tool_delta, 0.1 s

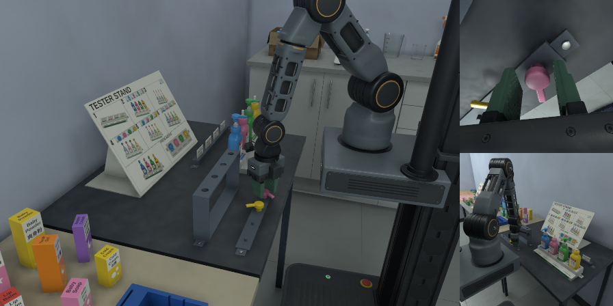R 113 576 954, 1 100 0, 79 -1 61, 38. Base. Camera 609, 1 44 90, 100 -2 0

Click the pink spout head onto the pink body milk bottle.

R500500506 B500500500
